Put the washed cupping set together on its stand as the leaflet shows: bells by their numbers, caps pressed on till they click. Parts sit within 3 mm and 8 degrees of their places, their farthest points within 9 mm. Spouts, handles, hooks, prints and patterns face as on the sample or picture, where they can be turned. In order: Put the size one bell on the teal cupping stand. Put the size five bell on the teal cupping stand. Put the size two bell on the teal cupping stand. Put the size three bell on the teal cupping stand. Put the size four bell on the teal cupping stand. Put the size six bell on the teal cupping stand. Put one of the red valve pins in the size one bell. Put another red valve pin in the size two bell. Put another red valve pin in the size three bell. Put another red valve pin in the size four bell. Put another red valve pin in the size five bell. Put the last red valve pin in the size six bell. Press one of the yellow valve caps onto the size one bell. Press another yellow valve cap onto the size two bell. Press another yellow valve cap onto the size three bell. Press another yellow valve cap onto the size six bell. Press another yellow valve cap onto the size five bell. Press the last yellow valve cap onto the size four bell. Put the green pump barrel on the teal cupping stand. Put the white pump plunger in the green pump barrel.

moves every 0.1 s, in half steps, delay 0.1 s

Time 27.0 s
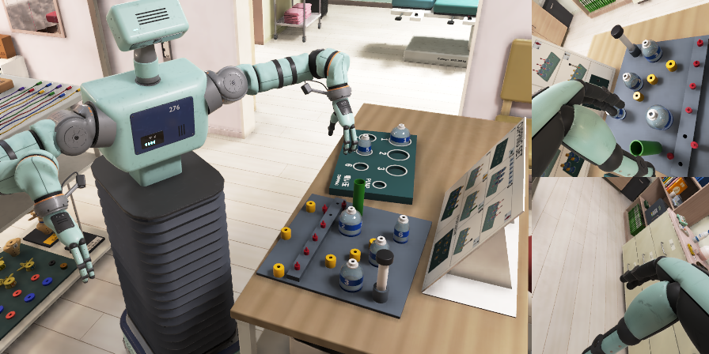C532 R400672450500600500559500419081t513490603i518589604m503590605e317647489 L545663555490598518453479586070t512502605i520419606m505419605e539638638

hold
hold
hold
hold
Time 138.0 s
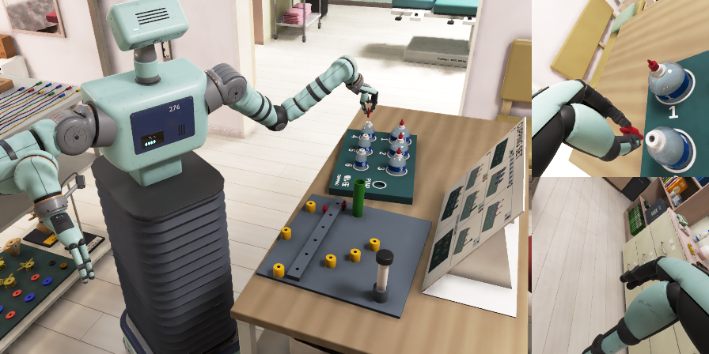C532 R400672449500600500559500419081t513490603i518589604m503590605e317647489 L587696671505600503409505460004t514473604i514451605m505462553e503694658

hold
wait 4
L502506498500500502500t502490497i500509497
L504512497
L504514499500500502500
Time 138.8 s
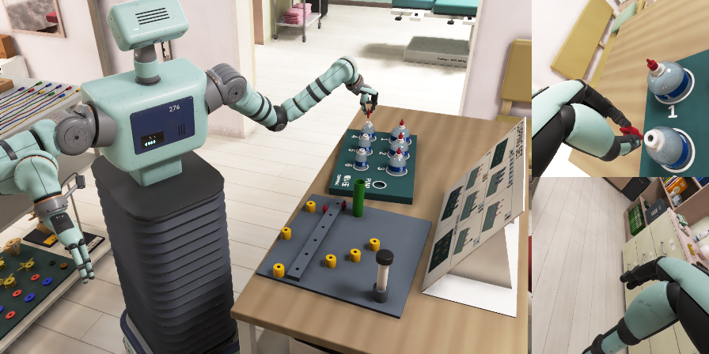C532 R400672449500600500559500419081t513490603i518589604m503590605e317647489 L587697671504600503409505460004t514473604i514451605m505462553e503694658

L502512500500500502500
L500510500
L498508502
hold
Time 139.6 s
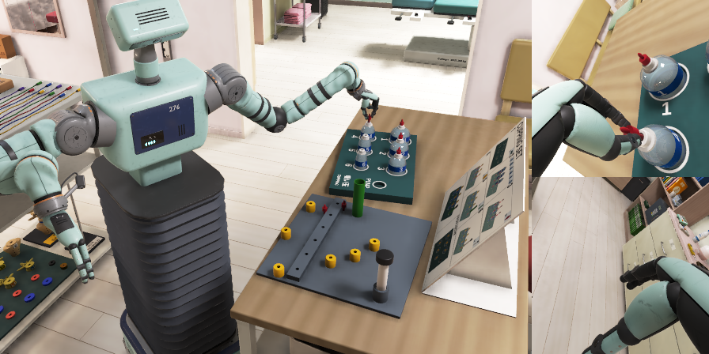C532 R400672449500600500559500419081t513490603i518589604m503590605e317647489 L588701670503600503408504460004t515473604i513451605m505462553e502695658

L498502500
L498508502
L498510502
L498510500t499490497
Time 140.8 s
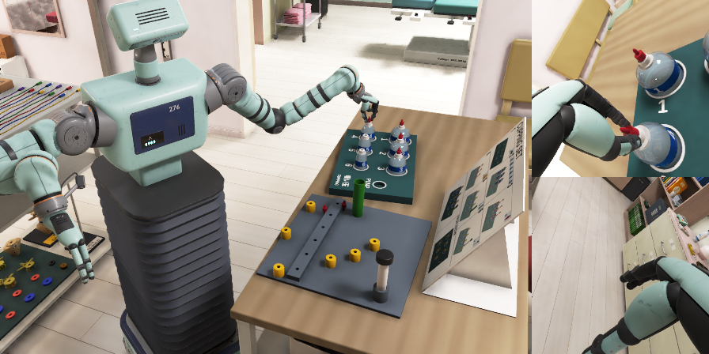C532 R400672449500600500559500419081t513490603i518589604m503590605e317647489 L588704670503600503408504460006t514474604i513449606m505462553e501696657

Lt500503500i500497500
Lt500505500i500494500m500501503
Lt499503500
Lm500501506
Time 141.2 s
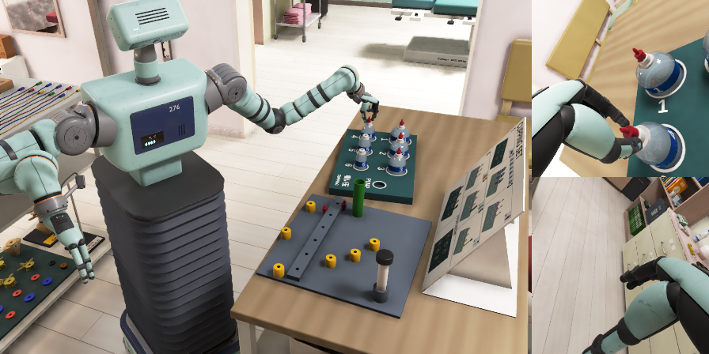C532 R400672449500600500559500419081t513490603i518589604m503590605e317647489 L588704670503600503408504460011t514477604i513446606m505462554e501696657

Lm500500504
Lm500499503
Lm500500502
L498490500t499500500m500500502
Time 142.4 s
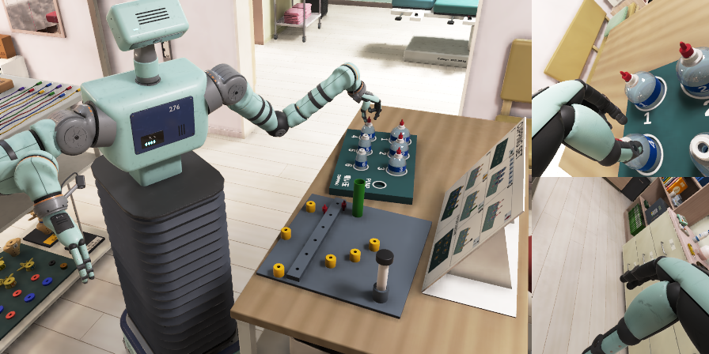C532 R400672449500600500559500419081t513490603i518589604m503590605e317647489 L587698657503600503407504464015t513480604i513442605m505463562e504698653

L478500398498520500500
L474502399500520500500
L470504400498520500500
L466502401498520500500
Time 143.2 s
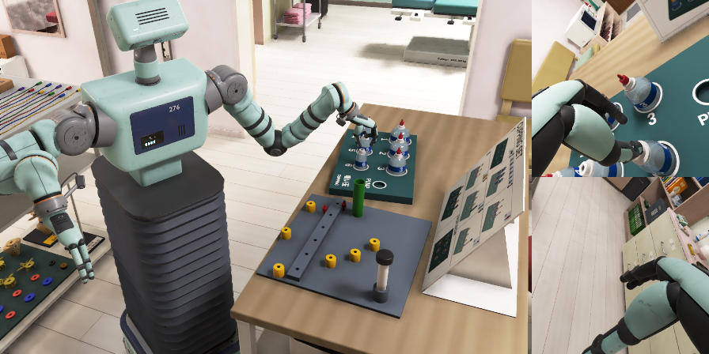C532 R400672449500600500559500419081t513490603i518589604m503590605e317647489 L574699613504600502400505492015t512480604i513442605m505463562e502708635

L449502408498520502500
L446502411498518502500
L444502413498518500500e483516456
L441504416498520500500e480514461
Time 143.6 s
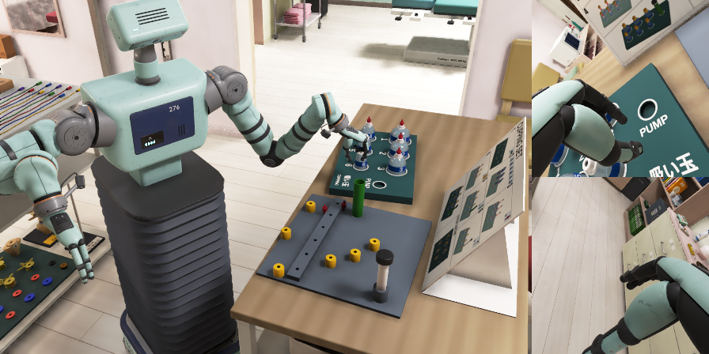C532 R400672449500600500559500419081t513490603i518589604m503590605e317647489 L563701593504600501400504507015t513480604i513442605m505463562e499712624

L437504417498520500500e475514458
L435508421498520500500e472512461
L434512423498520502500e472512471
L438518433498518502500e475510487
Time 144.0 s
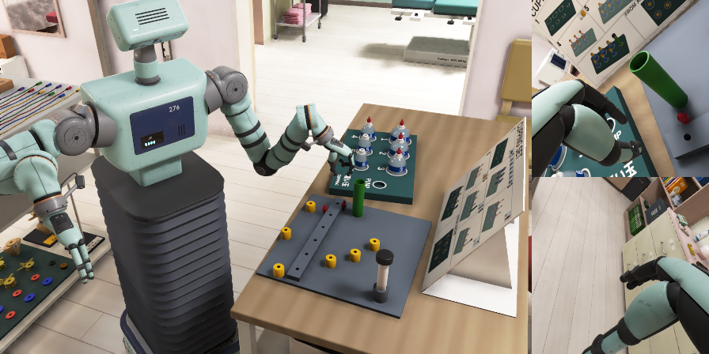C532 R399672449500600500559500419081t513490603i518589604m503590605e317647489 L549702574505600500402505521015t513480604i513442605m505463562e493715616

L447526447498512500500e478506504
L460530465498508500500e485504517
L478528482e494500524
L493520493498502502500
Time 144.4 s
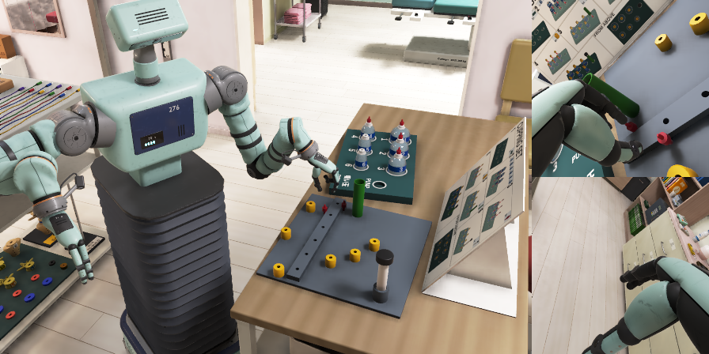C532 R399672449500600500559500419081t513490603i518589604m503590605e317647489 L537707562505600499405505531015t513480604i513442605m505463562e489717616

L498510500
hold
hold
hold
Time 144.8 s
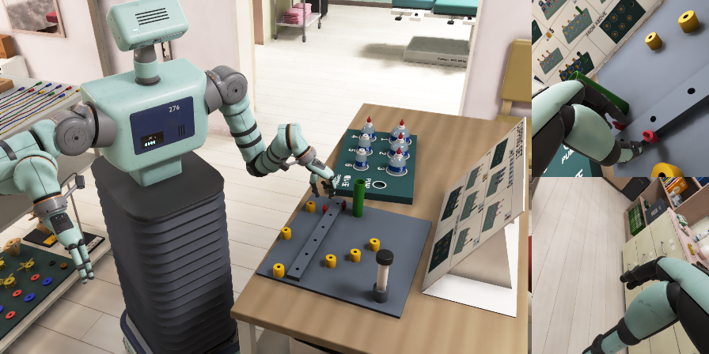C532 R399672449500600500559500419081t513490603i518589604m503590605e317647489 L536711561504600499405505531015t513480604i513442605m505463562e488717619

hold
hold
L503496504
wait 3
L502514498
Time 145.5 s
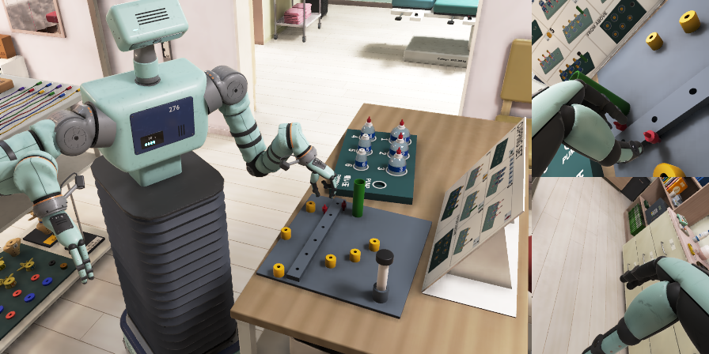C532 R399672449500600500559500419081t513490603i518589604m503590605e317647489 L537710561504600499405505531015t513480604i513442605m505463562e489716619

L503528493
L503532495
L502532498
L500526500
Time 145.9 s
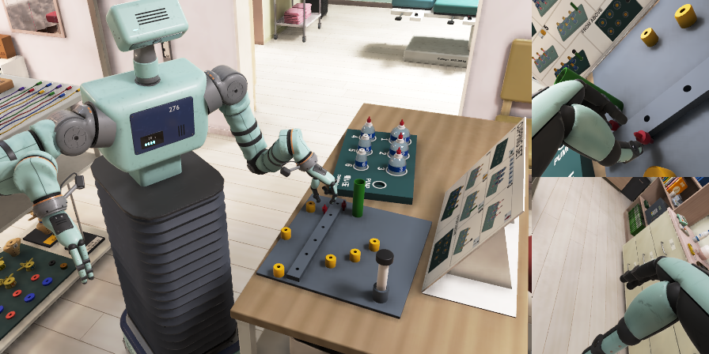C532 R399672449500600500559500419081t513490603i518589604m503590605e317647489 L537716559504600499405504531015t513480604i513442605m505463562e489716623

L500520502
L500510502
hold
hold
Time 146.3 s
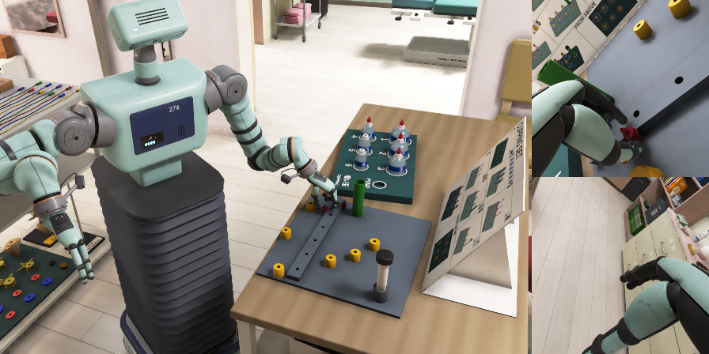C532 R399672449500600500559500419081t513490603i518589604m503590605e317647489 L537720559504600499405505531015t513480604i513442605m505463562e489715627

Lt500497500i499501500
Lt500495500i499503500
hold
Lt500496500i500504500
Lt500496500i500504500
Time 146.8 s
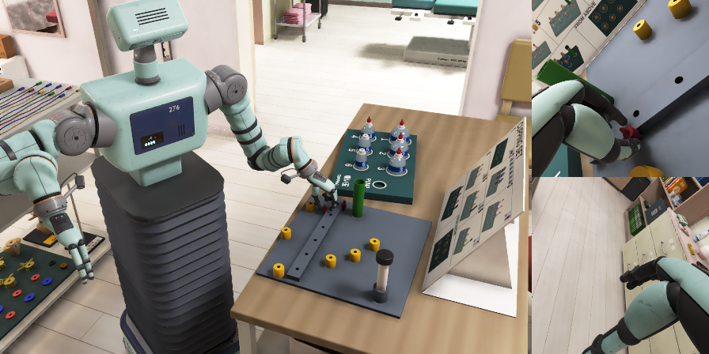C532 R399672449500600500559500419081t513490603i518589604m503590605e317647489 L537720559504600499405505531010t513476604i512443605m506463562e489715627

Lt500496500i500504500
Lt500496500i500504500
Lt500496500i501504500
Lt500498499i500502499
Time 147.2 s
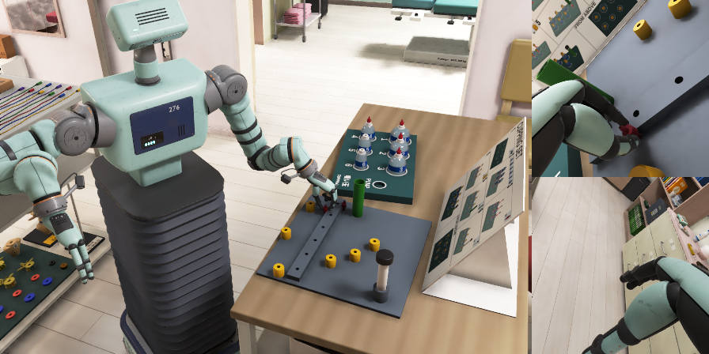C532 R399672449500600500559500419081t513490603i518589604m503590605e317647489 L537720559504600499405505531004t513472605i513447605m506463562e489715627

Lt501495498i501505498m500500499
Lt501491497i501509497m500500497
Lt501490497
Lm500500497
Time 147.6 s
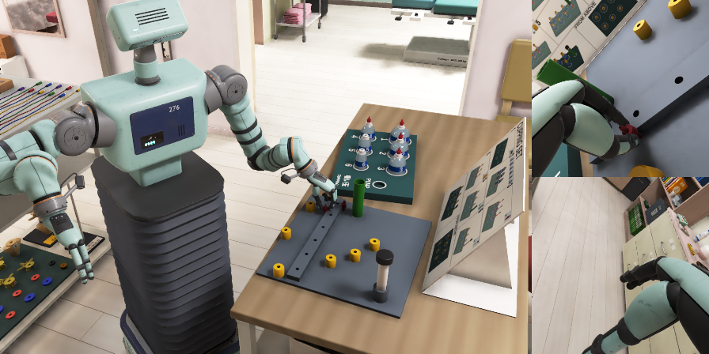C532 R399672449500600500559500419081t513490603i518589604m503590605e317647489 L537720559504600499405504531003t513471604i513449605m506463561e489715627

Li502509497m500500497
hold
Lm500500497
hold
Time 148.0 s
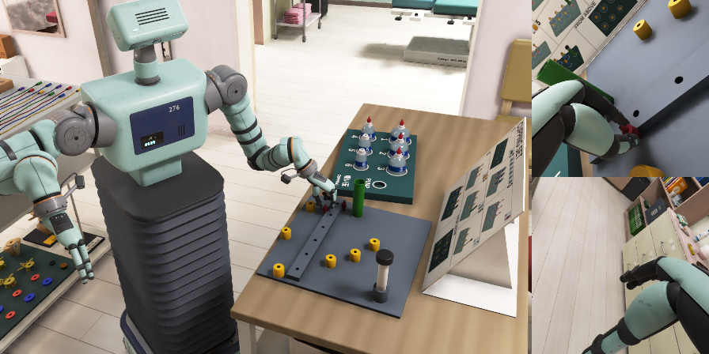C532 R399672449500600500559500419081t513490603i518589604m503590605e317647489 L537720559504600499405505531003t513471604i514449605m506463557e489715627

L500496502
L500484502t501490497m500500498e507498493
L500468502
L505452507
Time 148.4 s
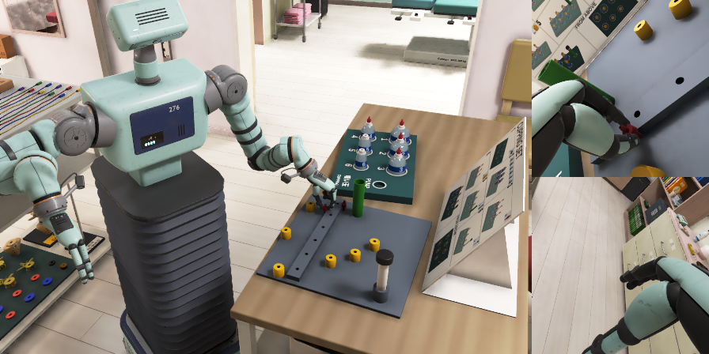C532 R399672449500600500559500419081t513490603i518589604m503590605e317647489 L537719559504600499405505531003t513471604i514449605m506463555e490715626

L513442516500496500500m500499498
L533440532500490500500
L551446553502484498500e522496465
L563456569502480498500e531490490
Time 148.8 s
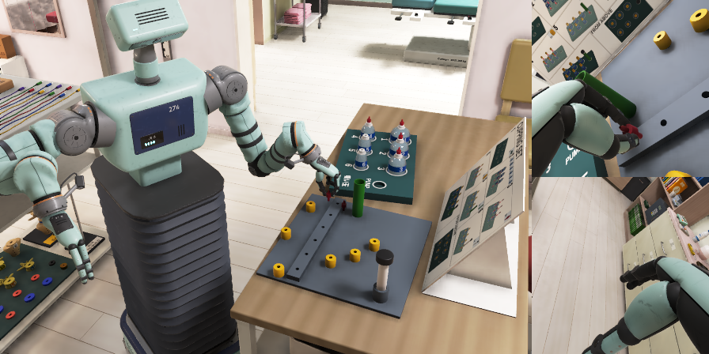C532 R399672449500600500559500419081t513490603i518589604m503590605e317647489 L541708563504600498404504528003t513471604i514449605m506462553e490716617

L567466581502478498500
L566476587502478498500
L563482590502478498500
L559484594502478498500e528484548
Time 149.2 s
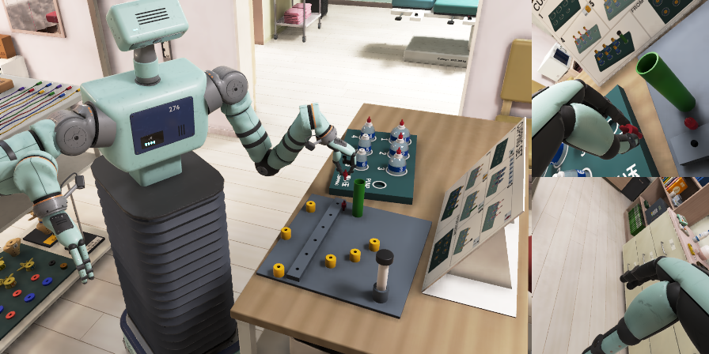C532 R399672449500600500559500419081t513490603i518589604m503590605e317647489 L555701579505600499401505513003t513471604i514449605m506462552e496714617

L556484597502478498500e525482554
L550484598502478498500e518482551
L544484599502478498500e514482550
L539484602503478495500
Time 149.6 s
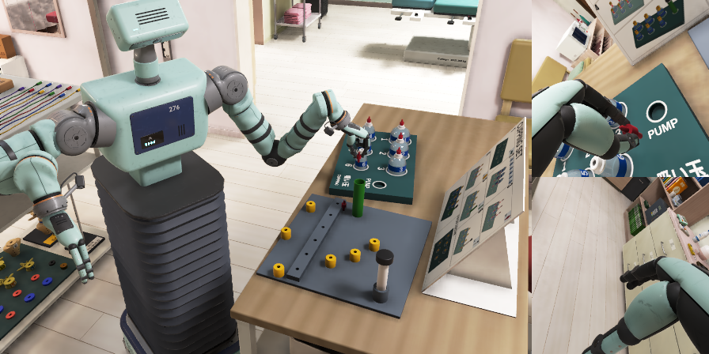C532 R400672449500600500559500419081t513490603i518589604m503590605e317647489 L568698599506600501400506497003t513471604i514449605m506462552e502710627

L533484606503478495500
L529486604502478498500
L522488602502478498500
L517490595502480498500
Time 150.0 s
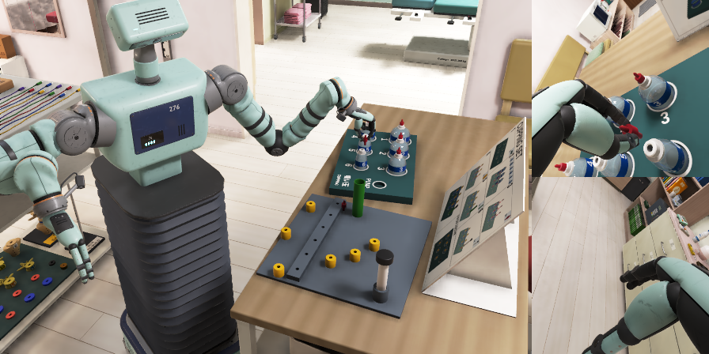C532 R400672449500600500559500419081t513490603i518589604m503590605e317647489 L576695621507600503402508481003t513471604i514449605m506462552e503706637

L513492585502482498500
L508498570502488498500
L503502556502492500500
L501506538
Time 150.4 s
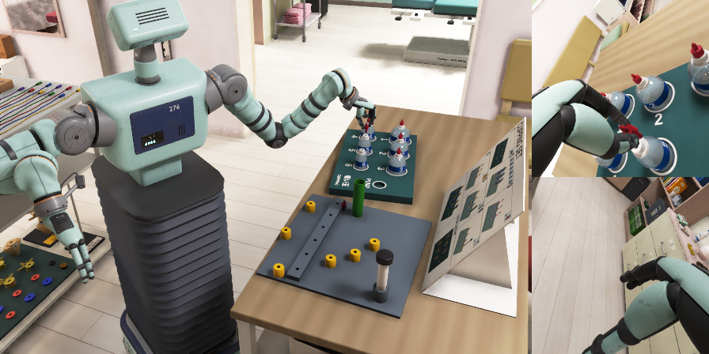C532 R400672449500600500559500419081t513490603i518589604m503590605e317647489 L579694640508600504405509469003t513471604i514449605m506462552e502703645

L501508524500498498500t502490497
L498506513
hold
hold
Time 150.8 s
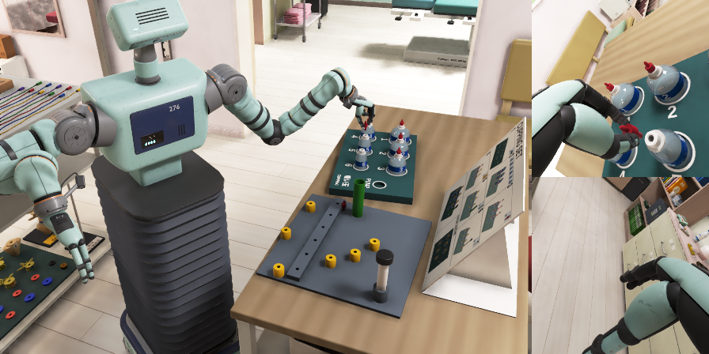C532 R400672449500600500559500419081t513490603i518589604m503590605e317647489 L580696646508600504406509467003t514471604i514449605m506462552e500703648

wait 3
L498496500
L498498498
L498498500
hold
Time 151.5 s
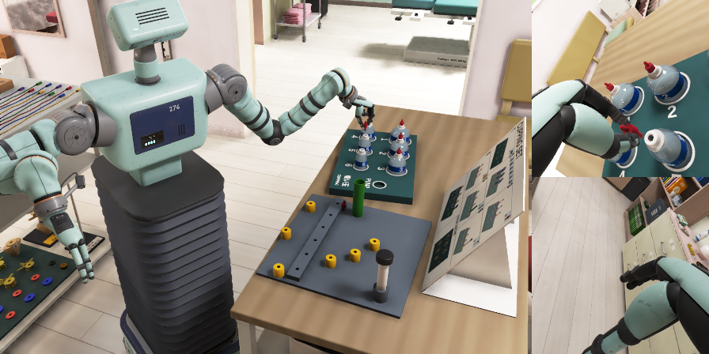C532 R400672449500600500559500419081t513490603i518589604m503590605e317647489 L579696646508600504406509467003t514471604i514449605m506462552e500703648

hold
L502504500501500504500
L504512499499500506500
L504514501499500506500
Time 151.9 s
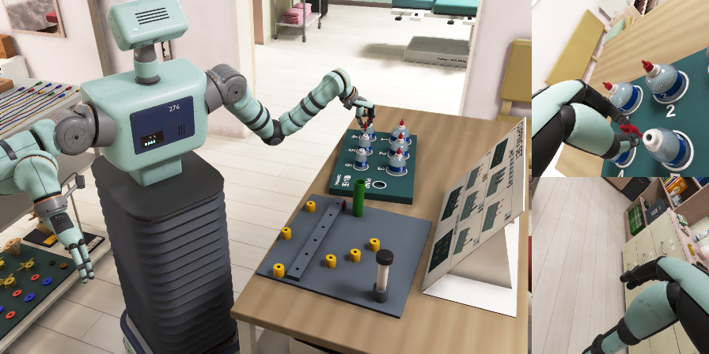C532 R399672449500600500559500419081t513490603i518589604m503590605e317647489 L580697645506600505406508467003t514471604i514449605m506462552e500703648

L502512502499500504500
L500510502
L498510502
hold
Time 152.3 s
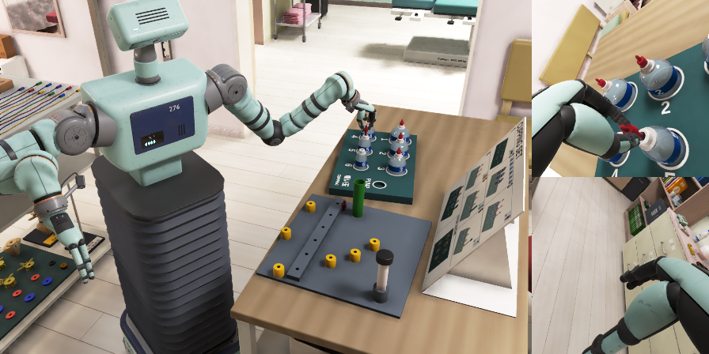C532 R400672449500600500559500419081t513490603i518589604m503590605e317647489 L580700645504600504406505467003t514471604i514449605m506462552e500703648

hold
hold
L498504500
L498510500
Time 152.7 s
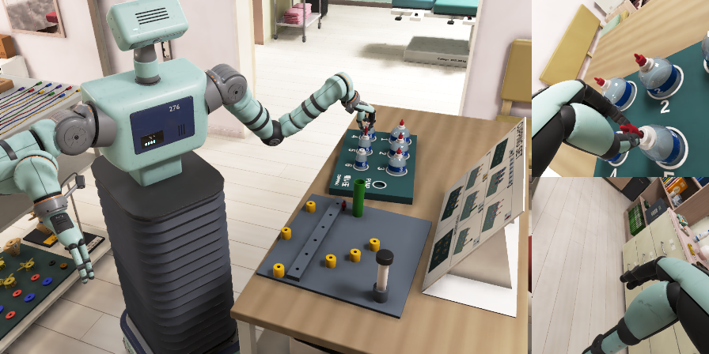C532 R400672449500600500559500419081t513490603i518589604m503590605e317647489 L580701645504600504406505467003t514471604i514449605m506462552e499703648

L498510500
L498510502
hold
hold
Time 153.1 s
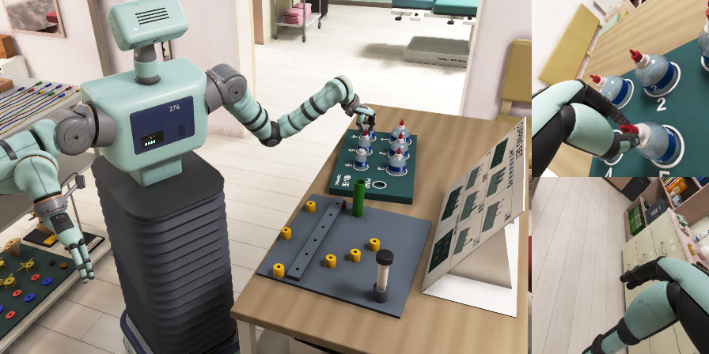C532 R400672449500600500559500419081t513490603i518589604m503590605e317647489 L580704645504600504406505467003t514471604i514449605m506462552e498704648

hold
Lt501495499i500504499
Lt500501500i500501500
Li500499500
Lt500501500i500498500
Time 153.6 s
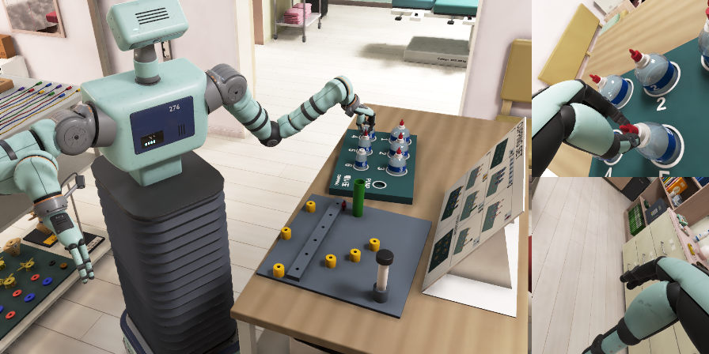C532 R400672449500600500559500419081t513490603i518589604m503590605e317647489 L580704645504600504406505467004t514472604i514448605m506462552e498704648

Lt500502500i500498500
Lt500503500i500497500
Lt500504500i500497500
Lt500505500m500501504
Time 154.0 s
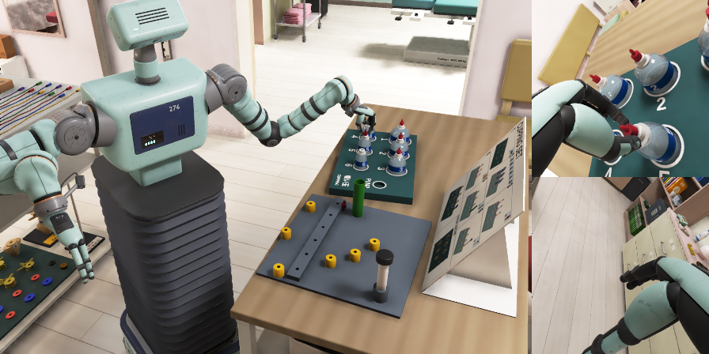C532 R400672449500600500559500419081t513490603i518589604m503590605e317647489 L580704645504600504406505467009t514475605i514445605m506462552e498704648

Lt499504500m500501505
Li499499500m500500505
L500488500i499499500m500500505
L500472500m500500505
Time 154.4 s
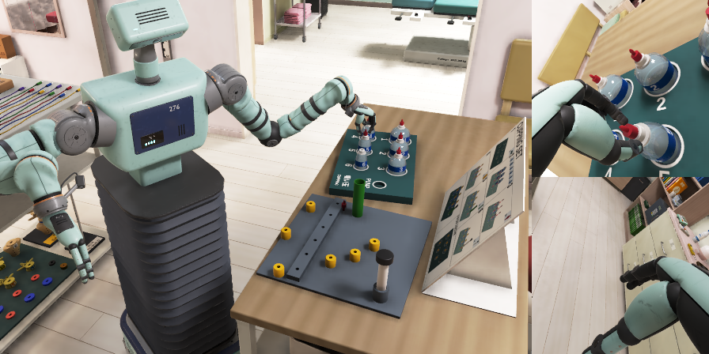C532 R400672449500600500559500419081t513490603i518589604m503590605e317647489 L580704645504600504406505467013t513479605i513443605m506463558e498704648

L494462491m500500502e521492494
L489464476m499500502e519498484
L480474453498498498500t500497500i500502500e516510466
L471486426494498499500t500493499i501506499m500501500e508522447
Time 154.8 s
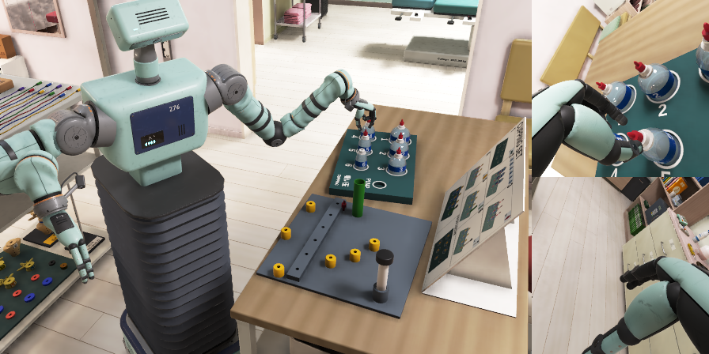C532 R400672449500600500559500419081t513490603i518589604m503590605e317647489 L579697641504600504406505467014t513479605i513443605m505463561e501703646

L464498409491500498500t500498500i500501500m500500501
L463504403491500498500t500501500
L462510401491500498500m500500501
L460514400491500498500t500502500
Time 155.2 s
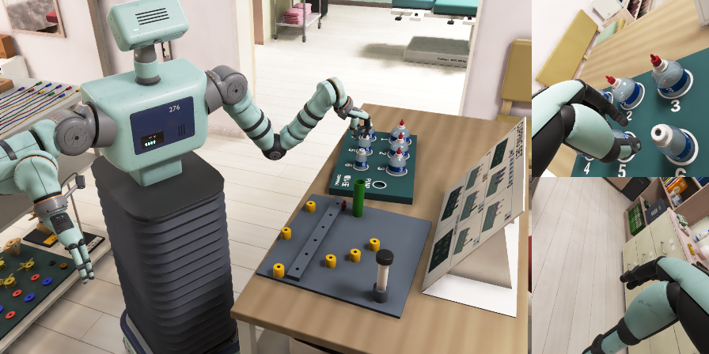C532 R400672449500600500559500419081t513490603i518589604m503590605e317647489 L571697621506600498406505466010t513476604i513444605m505463562e501709633

L460516400489500498500e473522436
L462516401489500498500e472518442
L463516403489500498500e473516446
L462516401489500498500e472512451
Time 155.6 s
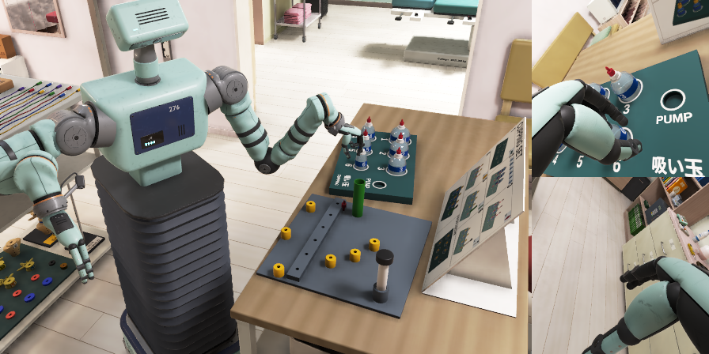C532 R399672449500600500559500419081t513490603i518589604m503590605e317647489 L563701599509599492407505465011t513478604i513444605m505463563e495714619

L462516401491500498500e473510456
L463516403491500498500e474506462
L464520413491500498500e478506470
L469520425491500498500e482504479
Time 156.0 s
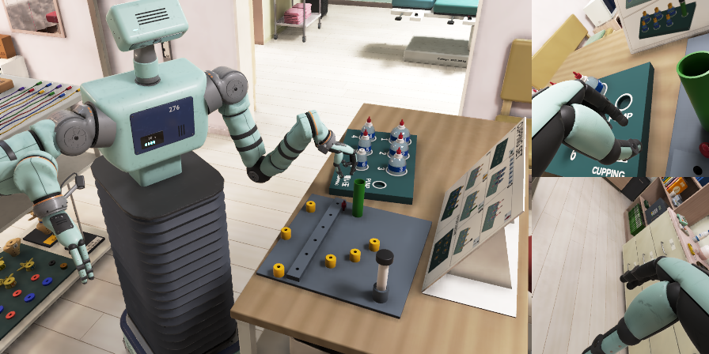C532 R399672449500600500559500419081t513490603i518589604m503590605e317647489 L554705577511598486407505464011t513478604i513444605m505463563e489716610

L479520443e486502489
L487520464496502501500e492500500
L493516483
hold
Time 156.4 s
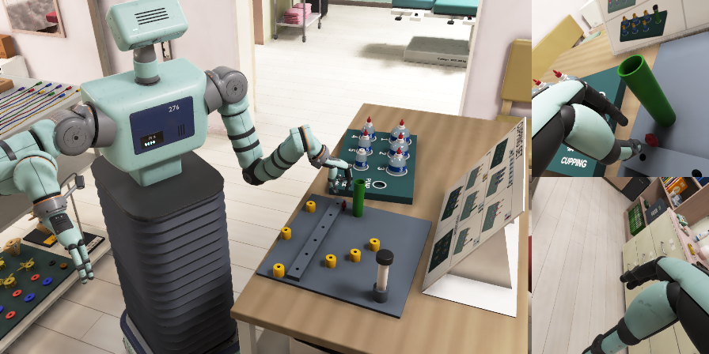C532 R399672449500600500559500419081t513490603i518589604m503590605e317647489 L550710566512598483407505464011t513478604i513444605m505463563e486717607

hold
L500498502
hold
L504506499
L509518496
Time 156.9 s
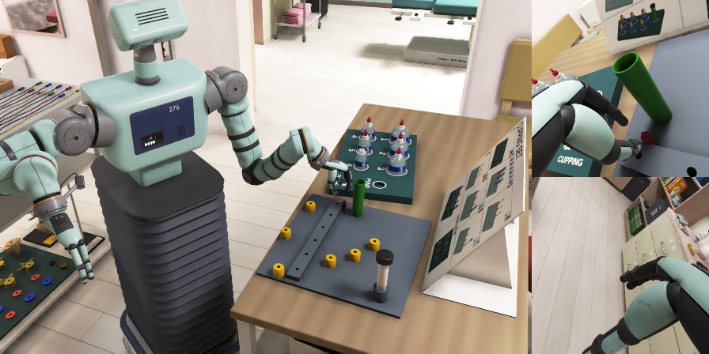C532 R399672449500600500559500419081t513490603i518589604m503590605e317647489 L550711565512598482407504464011t513478604i513444605m505463563e485717608

L511528494
L509532496
L506530499
L502524500
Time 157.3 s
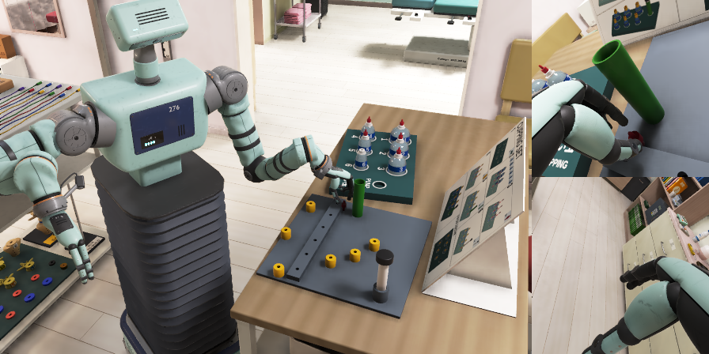C532 R399672449500600500559500419081t513490603i518589604m503590605e317647489 L552717563511598482407505464011t513478604i513444605m505463563e486717612

L498516502e503500518
hold
hold
hold
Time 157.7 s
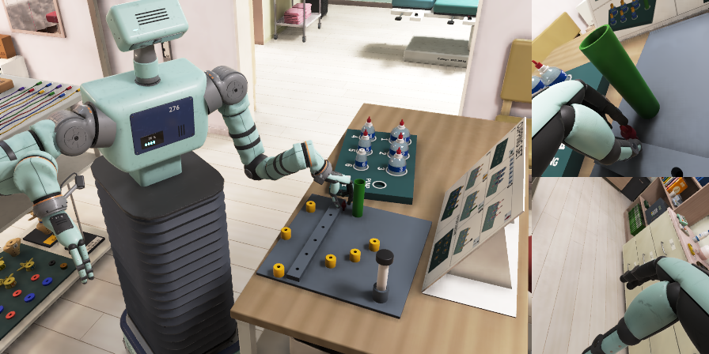C532 R399672449500600500559500419081t513490603i518589604m503590605e317647489 L552720563512598482407505464011t513478604i513444605m505463563e487717615

Lt500495500i500504500
L500498502
Lt500495500i500505500
Lt500496500i500505500
Lt500496500i501505500
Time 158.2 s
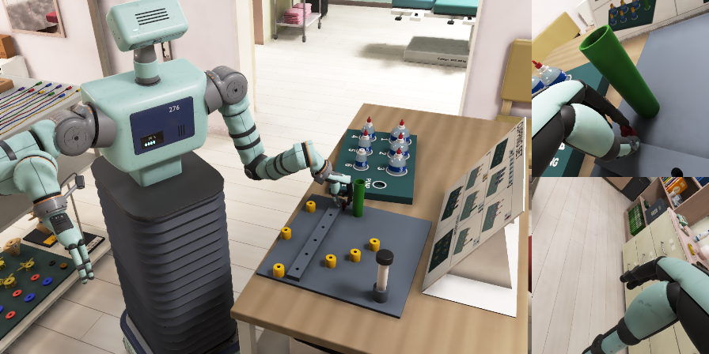C532 R399672449500600500559500419081t513490603i518589604m503590605e317647489 L552720563511598482407504464005t513473604i513448605m505463563e487717615

Lt500498499i500502499
Lt500494498i501506498m500500498
Lt501490496i502510496m500500497
hold
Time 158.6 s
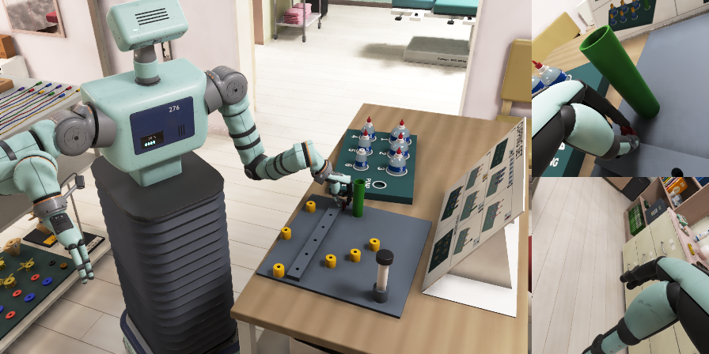C532 R399672449500600500559500419081t513490603i518589604m503590605e317647489 L552720563511598482407504464004t513473604i513449605m505463562e487717615

Lt501490497i501510497m500500497
hold
Lm500500497
hold
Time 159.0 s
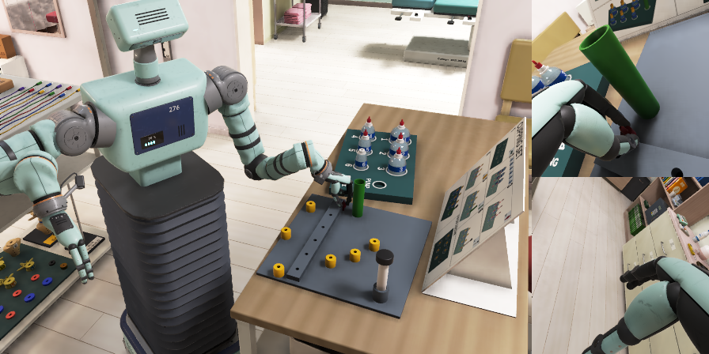C532 R399672449500600500559500419081t513490603i518589604m503590605e317647489 L552720563511598482407504464002t513472604i513450605m505463558e487717615

hold
Lm500500498
L503496504
hold
L500498502m500500498
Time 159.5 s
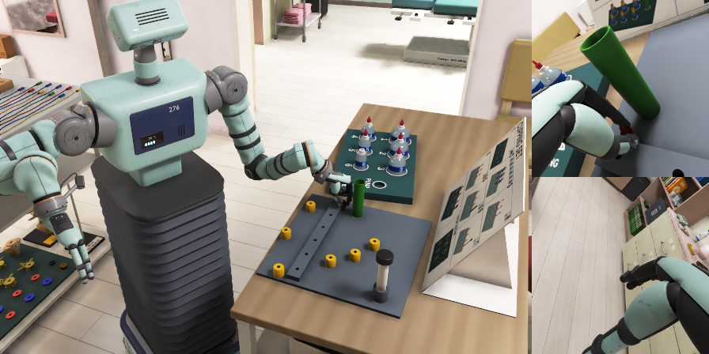C532 R399672449500600500559500419081t513490603i518589604m503590605e317647489 L552720563511598482407504464003t513472604i513450605m505463555e487717615

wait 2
L498484502m500499499
L501470504
L502460510
L506454521
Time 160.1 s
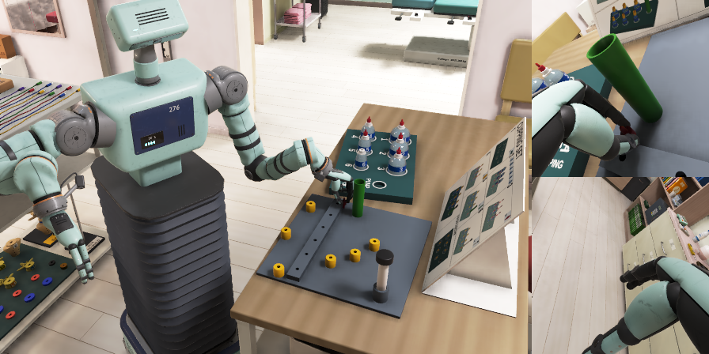C532 R399672449500600500559500419081t513490603i518589604m503590605e317647489 L552717564511598482407504464003t513472604i513450605m505462553e487717613

L515450546502500498500e514496497
L524452569501502496500e520494520
L529456586501502496500e521494535
L533462593502502498500e521492543
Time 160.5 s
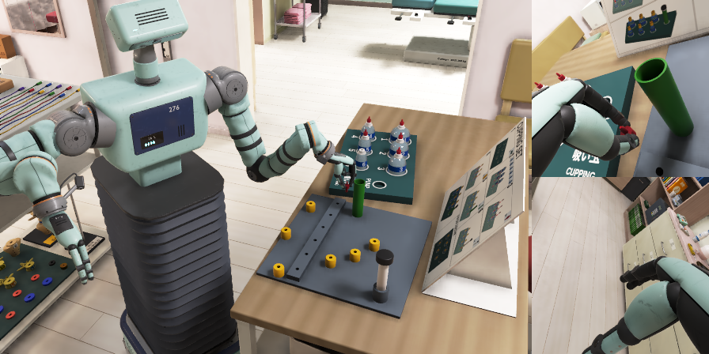C532 R399672449500600500559500419081t513490603i518589604m503590605e317647489 L555707572513598482406506465003t513472604i513450605m505462553e489716612

L534466597504504497500e520490551
L534468597503504495500e520488559
L533472595503502495500e517486564
L531472594503502495500e515482564
